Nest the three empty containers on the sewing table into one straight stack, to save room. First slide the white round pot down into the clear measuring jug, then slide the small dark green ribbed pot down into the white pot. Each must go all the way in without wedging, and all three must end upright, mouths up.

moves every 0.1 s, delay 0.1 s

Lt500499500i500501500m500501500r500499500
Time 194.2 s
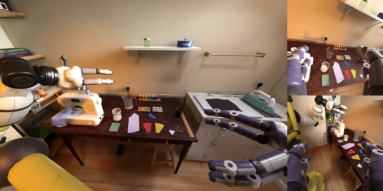C531 R565580308415532541542496591202t529383735i529616735m471616735r471384735e667651216 L420563403537543582591468475202t529617735i529383734m471383734r471617734e311612312

L504503503499500501500t500488500i500512500m500512500r500488500
L509509508496500503500i500512500m500512500r500488500
L512512512495500504500t500490500i500511500m500511500r500489500
L513512511495500504500t500494500i500511500m500511500r500489500
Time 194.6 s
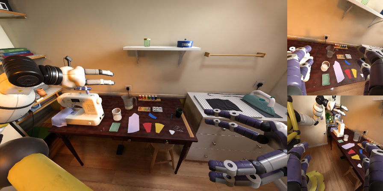C531 R565580308415532541542496591202t529383735i529616735m471616735r471384735e667651216 L424566406535548580593470477183t529604735i529396735m471396735r471604735e307602313

L512512510495500504500t500495500i500511500m500511500r500489500
L512512510495500504500t500495500i500511500m500511500r500489500
L512511509496501503500t500493500i500511500m500511500r500489500e492453498
L510507506497502502500t500492500i500511500m500511500r500489500e499476503
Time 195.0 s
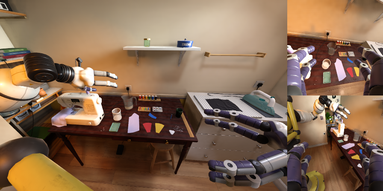C531 R564580308415532541542496591202t529383735i529616735m471616735r471384735e667651216 L428572410530556577595474481161t529596735i529410735m471410735r471590735e301576313

L508504504498502501500t500491500i500511500m500511500r500489500e503493507
L506503504t500491500i500511500m500511500r500489500e503497505
L504503504499501500500t500491500i500511500m500511500r500489500e502495503
L502504504498500501500t500491500i500512500m500512500r500488500e504504508
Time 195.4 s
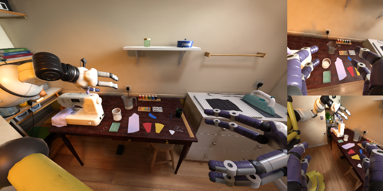C531 R565580308415532541542496591202t529383735i529616735m471616735r471384735e667651216 L430574412530558575595475481135t529584735i529424735m471424735r471576735e302573315

L502504504498500501500t500491500i500512500m500512500r500488500e509516514
L503505504498500501500t500491500i500512500m500512500r500488500
L504504503t500490500i500505500m500505500r500495500
L504504503499499502500t500490500i500504500m500504500r500496500
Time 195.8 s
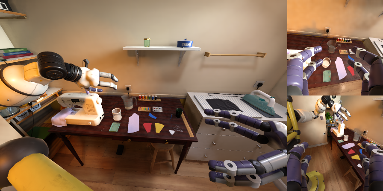C531 R565580308415532541542496591202t529383735i529616735m471616735r471384735e667651216 L432576413530561574595476481109t529572735i529437735m471437735r471563735e307579320

L504504504498499502500t500489500
L504504505t500498499i500506499m500506499r500494499
L504504503499500502500t500499500i500501500m500501500r500499500e510506512
L503504503499500502500t500495500i500506500m500505500r500494500
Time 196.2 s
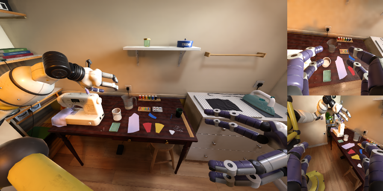C531 R565580308415532541542496591202t529383735i529616735m471616735r471384735e668651216 L434577415528563572596478482098t529565734i529441734m471441734r471559734e312584327

L504505504498499501500t500499500i500498500m500498500r500502500
L504505504498499501500t500497500i500498500m500498500r500502500
L504504504498500502500
L510515510495500504500
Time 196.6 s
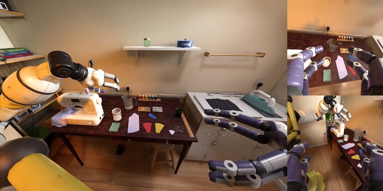C531 R565580308415532541542496591202t529383735i529616735m471616735r471384735e667651216 L435579416527565571596479483096t529562735i529440734m471440734r471560734e315586330

L518529520492499507500
L522540526490498509500
L519543524490498510500
L513542520491498509500
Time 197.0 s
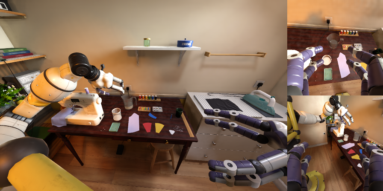C531 R564580308415532541542496591202t529383735i529616735m471616735r471384735e667651216 L441592424520576562598486485095t529560735i529440734m471440734r471560734e328594343

L509543519492499507500
L504544516494499506500
L498542512496499505500
L495543510496499504500
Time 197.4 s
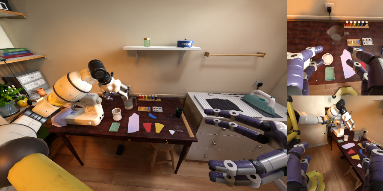C531 R565580308415532541542496591202t529383735i529616735m471616735r471384735e667651216 L444613432510585552599496488095t529560735i529440734m471440734r471560734e340601351

L492543509496499503500
L490540508498499502500
L489537505499500502500
L489531504499500501500e491509489
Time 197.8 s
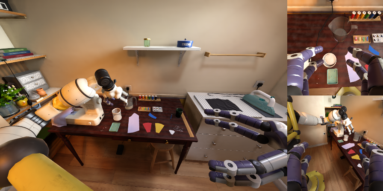C531 R565580308415532541542496591202t529383735i529616735m471616735r471384735e667651216 L441629435506588548599499489095t529560735i529440734m471440734r471560734e339604349

L492521503
L495511501500500500500
hold
hold
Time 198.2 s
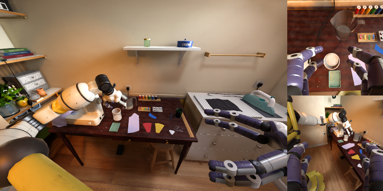C531 R565580308415532541542496590202t529383735i529616735m471616735r471384735e667652216 L438637436506588547599500489095t529560735i529440734m471440734r471560734e336607345

hold
L495505501
L491512502
L490518502
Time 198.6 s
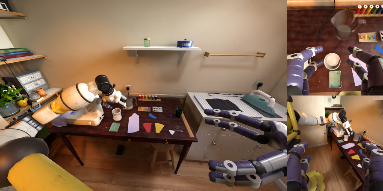C531 R565580308415532541542496591202t529383735i529616735m471616735r471384735e667652216 L436640436505588547599500489095t529560735i529440734m471440734r471560734e334607344

L493521501500500500500
L497519500
L499513500
L499506500
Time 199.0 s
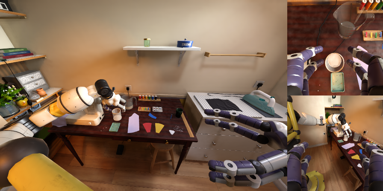C531 R565580308415532541542496590202t529383735i529616735m471616735r471384735e667651216 L434647437505588546599500489095t529560735i529440734m471440734r471560734e332608341

hold
L500499500
hold
Lt500494500i500506500m500506500r500494500
Lt500488500i500512500m500512500r500488500
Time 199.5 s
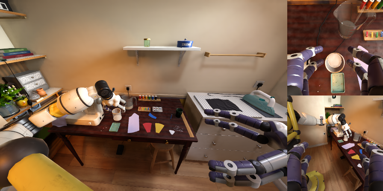C531 R565580308415532541542496591202t529383735i529616735m471616735r471384735e667651216 L434648437505588547599500489095t529560735i529440734m471440734r471560734e332608341

Lt500488500i500512500m500512500r500488500
Lt500497500i500504500m500504500r500496500
Lt500492498i500512498m500513498r500487498
Lt500486496i500521495m500523495r500478495
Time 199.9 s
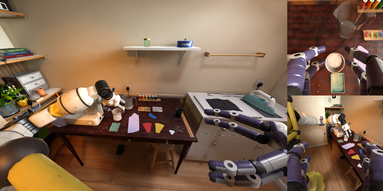C531 R565580308415532541542496591202t529383735i529616735m471616735r471384735e667652216 L434648437505588547599500489073t529549735i529451735m471449735r471550735e332608341

Lt500484496i500522494m500525494r500475494
Lt500505502i500493502m500503500r500497500
hold
Li500485504
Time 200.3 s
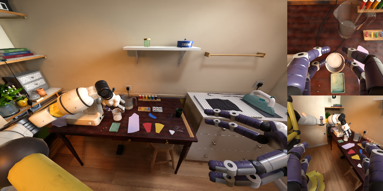C531 R565580308415532541542496591202t529383735i529616735m471616735r471384735e667652216 L434648437505588547599500489052t529541733i529463732m471451735r471550735e332608341

Lm500505500r500495500
hold
Lm500506499r500494499
L500499500m500507499r500493499
L501492501
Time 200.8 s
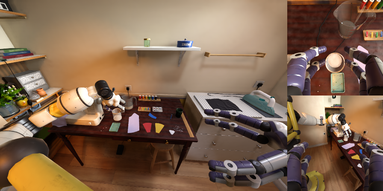C531 R565580308415532541542496591202t529383735i529616735m471616735r471384735e667652216 L434648436505588547599500489067t529546735i529454734m471450735r471550735e332608341

L502483502m500508499r500492499
L503472504r500491498
L503466504m500509498
L504457506r500490498
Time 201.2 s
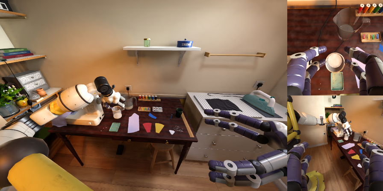C531 R565580308415532541542496591202t529383735i529616735m471616735r471384735e667651216 L435637438505588547599500489067t529546735i529454734m471451735r471549735e334605344

L505453508m500510498
L509451513500501501500r500490498
L513455518m500511498r500489498
L517461525500501501500
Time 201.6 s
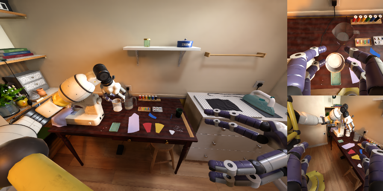C531 R565580308415532541542496591202t529383735i529616735m471616735r471384735e667651216 L438619442506588547599500488067t529546735i529454734m471451735r471549735e340601351

L522467531500502500500r500488498
L525478535500503500500m500512497e531481523
L526485538502503500500m500513497r500487497e527481519
L523492534
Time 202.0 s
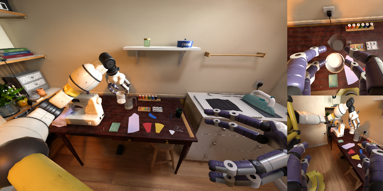C531 R565580308415532541542496591202t529383735i529616735m471616735r471384735e667651216 L448606458507589544599500483067t529546735i529454734m471451735r471549735e358592364

L518497527503501500500m500513497r500486497
L513500520503502499500m500514497
L509501513r500485497
L504500506m500515497
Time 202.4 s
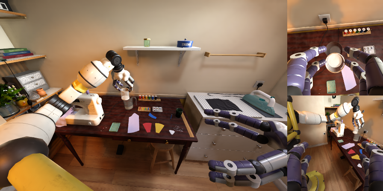C531 R565580308415532541542496591202t529383735i529616735m471616735r471384735e667651216 L454605466508589544598500481067t529546735i529454734m471451735r471549735e365590368

L501500502502500500500r500484497
hold
Lm500516497
Lr500483496
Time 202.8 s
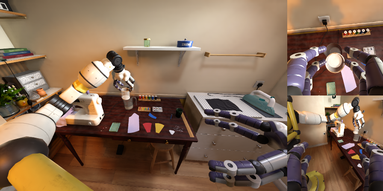C531 R565580308415532541542496591202t529383735i529616735m471616735r471384735e667652216 L455606467508588546598501481067t529546735i529454734m471451735r471549735e366591368

Lm500517497
L500500502m500517496r500482496
L500500509
L501501517m500518496r500482496
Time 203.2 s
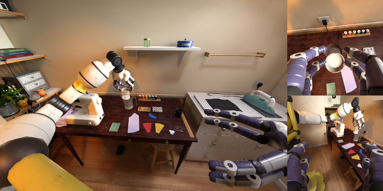C531 R565580308415532541542496591202t529383735i529616735m471616735r471384735e667652216 L455606469508588546598501481067t529546735i529454734m471451735r471549735e367590368

L501503527500500499500r500481496
L501507531501500499500m500519496
L500516525r500480496
L500525513
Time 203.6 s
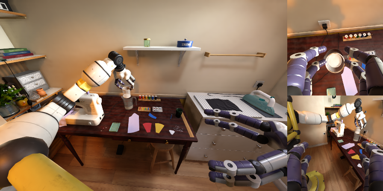C531 R565580308415532541542496591202t529383735i529616735m471616735r471384735e667651216 L455609480509589545598499481067t529546735i529454734m471451735r471549735e372589370

L500529505m500520496r500480495
L499530501r500479495
L500531500m500521496
L500530500e495518494
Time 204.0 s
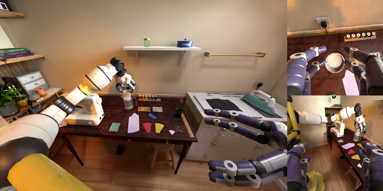C531 R565580308415532541542496591202t529383735i529616735m471616735r471384735e667651216 L455622482509588546598500481067t529546735i529454734m471451735r471549735e370595368

L500523500r500478495
L500516499m500522495
L500508499
Lm500523495r500477495
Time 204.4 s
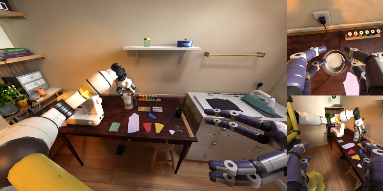C531 R565580308415532541542496591202t529383735i529616735m471616735r471384735e668651216 L455630482509588547598500481067t529546735i529454734m471451735r471549735e368599367

hold
hold
Lm500524495r500476495
Lm500524494r500476494
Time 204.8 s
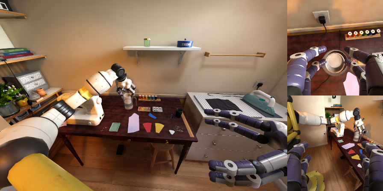C531 R565580308415532541542496591202t529383735i529616735m471616735r471384735e667651216 L455630482509588547598500481067t529546735i529454734m471451735r471548735e368599367

Lt500512500i500488500m500512496r500489496
Lt500515500i500485500m500506497r500494497
Li500487500m500504497r500496497
Lm500502498r500498498
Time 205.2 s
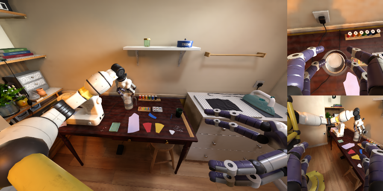C531 R565580308415532541542496591202t529383735i529616735m471616735r471384735e667651216 L455630482509588547598500481094t529560735i529441734m471450733r471549733e368599367

Lm500500499r500501499
Lm500498500r500503500
Lm500496501r500504501
Lm500494501r500506501
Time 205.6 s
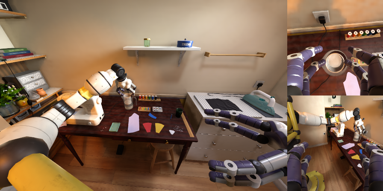C531 R565580308415532541542496591202t529383735i529616735m471616735r471384735e667651216 L455629482509588547598500481097t529561735i529439734m471448733r471552733e368599367

Lm500492502r500508502
Lm500493501r500508501
Lm500495501r500506501
Lr500505501
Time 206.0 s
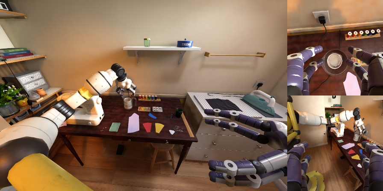C531 R565580308415532541542496591202t529383735i529616735m471616735r471384735e667651216 L455629482509588547598500481097t529561735i529439734m471441734r471558734e368599367

Lm500496500r500506501
hold
Lm500495500r500506501
Lr500506500
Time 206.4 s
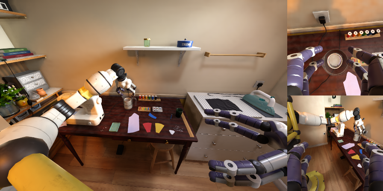C531 R565580308415532541542496591202t529383735i529616735m471616735r471384735e667651216 L455629482509588546598500481097t529561735i529439734m471441734r471559735e369599367

Lr500507500
Lm500495500
hold
Lm500501500r500498500
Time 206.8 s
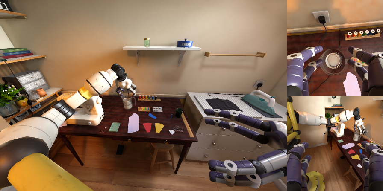C531 R565580308415532541542496591202t529383735i529616735m471616735r471384735e667651216 L455630482509588546598500481097t529561735i529439734m471436734r471565734e369599367

Lr500497500
Lr500497500
L500499500r500498500
L500492500m500501500
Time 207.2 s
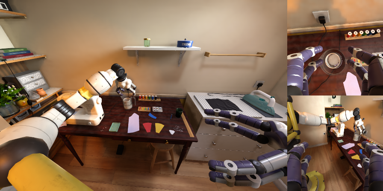C531 R565580308415532541542496591202t529383735i529616735m471616735r471384735e667651216 L455629482509588547598500481097t529561735i529439734m471437734r471563735e369599367

L501482500t500497500i500503500m500504500r500497500
L508473497500501500500i500505500m500505500r500495500
L519469494500502500500t500498500i500502500m500502500r500498500
L534479491500504500500m500501500r500498500
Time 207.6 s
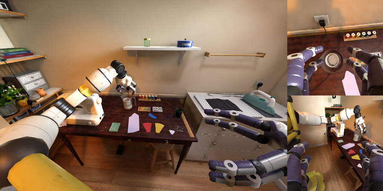C531 R565580308415532541542496591202t529383735i529616735m471616735r471384735e667651216 L459619481510588547598499480091t529559735i529442735m471441734r471559735e371595369

L546494487500505501500
L551505485500505501500
L552507485500506500500e529507506
L552506485500507499500e528507505
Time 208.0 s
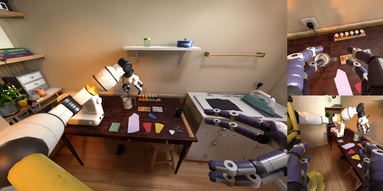C531 R565580308415532541542496591202t529383735i529616735m471616735r471384735e667651216 L477619476513588546596500473092t529559735i529441734m471441734r471559735e380594372

L550506485501506499500e528506505
L552506485501506500500
L551506485500507500500
L551506485500507499500
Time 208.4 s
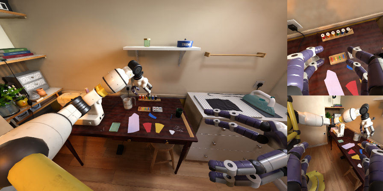C531 R565580308415532541542496591202t529383735i529616735m471616735r471384735e667651216 L502621468517588545593501463092t529559735i529441734m471441734r471559735e396597375

L550506485500506499500
L551506485501506499500e532506501
L552505485501507499500
L552507485501507499500
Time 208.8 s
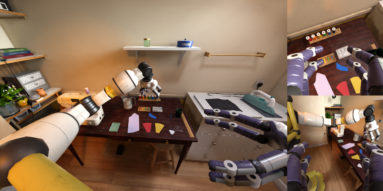C531 R565580308415532541542496591202t529383735i529616735m471616735r471384735e667651216 L522624463521588543590500456092t529559735i529441734m471441734r471559735e407597376

L551506486501506499500
L549506485501506499500
L551506484501507499500e534502497
L551507485501506499500e535504495
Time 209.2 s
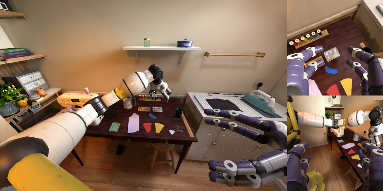C531 R565580308415532541542496591202t529383735i529616735m471616735r471384735e667651216 L547627456526587541584501446092t529559735i529441734m471441734r471559735e426597375

L550509486501506499500
L550511486501506499500
L549512486501506498500
L550516485501506498500
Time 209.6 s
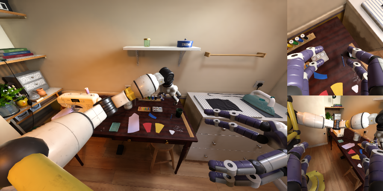C531 R565580308415532541542496591202t529383735i529616735m471616735r471384735e667651216 L569632450529588538579500439092t529559735i529441734m471441734r471559735e442596373

L548518486502506498500e532507490
L543519487502505499500e529508489
L537519489501505499500
L527516493501504498500
